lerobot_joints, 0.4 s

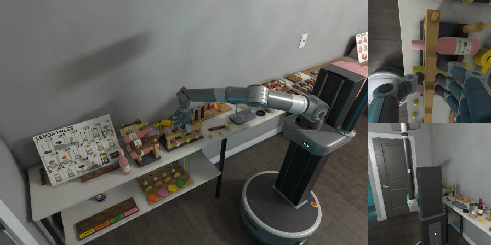R joints 11 66 -54 64 23 78 10, 620 -454 931, -1 -13 -99, -1 -99 13, 23, tips 0 -24 176, 30 22 178, 0 22 178, -30 23 178. Torso joints 776. Base. Camera 1191 566 1906, -39 -68 -62, -86 50 -1
{"j1.pos": 11.2, "j2.pos": 65.6, "j3.pos": -53.5, "j4.pos": 63.9, "j5.pos": 23.3, "j6.pos": 78.4, "j7.pos": 9.5, "grip.pos": 15, "thumb_x.pos": 0.0, "thumb_y.pos": -24.1, "thumb_z.pos": 175.5, "index_x.pos": 30.3, "index_y.pos": 22.1, "index_z.pos": 177.6, "middle_x.pos": 0.0, "middle_y.pos": 22.4, "middle_z.pos": 177.8, "ring_x.pos": -30.3, "ring_y.pos": 22.9, "ring_z.pos": 177.6, "t1.pos": 776.1, "forward.pos": 0.0, "left.pos": 0.0, "turn_left.pos": 0.0}

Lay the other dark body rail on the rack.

{"j1.pos": 10.3, "j2.pos": 64.2, "j3.pos": -54.7, "j4.pos": 64.7, "j5.pos": 22.7, "j6.pos": 79.8, "j7.pos": 8.7, "grip.pos": 20, "thumb_x.pos": 0.0, "thumb_y.pos": -28.1, "thumb_z.pos": 175.6, "index_x.pos": 30.3, "index_y.pos": 25.7, "index_z.pos": 177.6, "middle_x.pos": 0.0, "middle_y.pos": 26.0, "middle_z.pos": 177.8, "ring_x.pos": -30.3, "ring_y.pos": 25.9, "ring_z.pos": 177.7, "t1.pos": 777.2, "forward.pos": -0.1, "left.pos": 0.0, "turn_left.pos": 0.0}
